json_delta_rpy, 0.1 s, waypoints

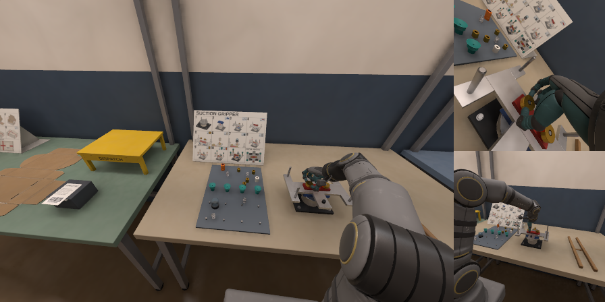R 494 -123 94, 0 0 -100, 97 26 0, 13, tips 14 21 90, 17 57 91, 6 36 60. Base. Camera 28 167 563, 82 9 -57, 11 -99 0

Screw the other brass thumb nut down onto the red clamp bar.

{"arm": {"position": {"x": -0.6, "y": 0.9, "z": 0.2}, "rotation": {"roll": 0.0, "pitch": 0.3, "yaw": -5.7}, "grip": 0.00, "thumb": {"thumb_x": 2.4, "thumb_y": 20.5, "thumb_z": -9.5}, "index": {"index_x": 1.4, "index_y": -20.1, "index_z": -11.6}, "middle": {"middle_x": 0.0, "middle_y": 0.0, "middle_z": -2.9}}, "base": {"forward": 0.0, "left": 0.7, "turn_left": 0.0}}
